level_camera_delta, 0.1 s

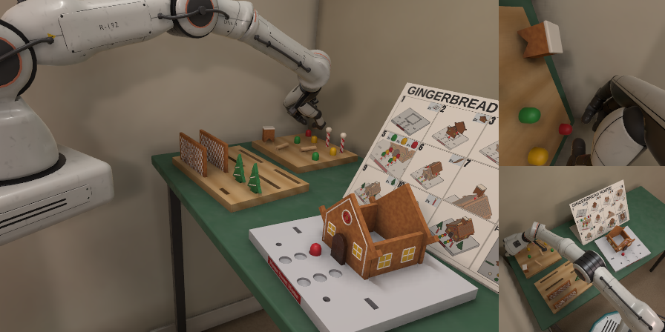R 219 346 1250, 51 78 37, -58 -1 82, 15, tips 24 40 155, 24 93 157, 8 61 105, -14 57 94, -31 56 84. Base. Camera 1181, 1 37 93, 100 -3 0

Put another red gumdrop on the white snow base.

R500509498t500500500i500500500m500500500r500500500l500500500 B500500500
